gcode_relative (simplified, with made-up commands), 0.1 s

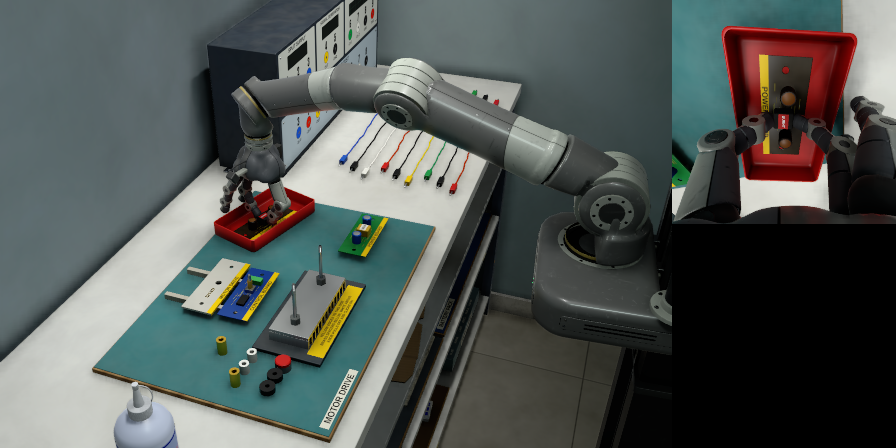R 771 -166 43, 0 0 -100, 92 -38 0, 22, tips 0 -25 176, 30 95 176, 0 21 178, -30 96 176. Base. Camera 207 1214 992, 23 -80 -55, -96 -27 -1

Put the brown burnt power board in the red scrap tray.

G91 G1 X0.1 Y0.1 Z0.5 A0.0 B0.0 C0.0 S21.3
M100 (thumb) 0.0 -3.6 1.0
M100 (middle) 0.0 4.6 1.5
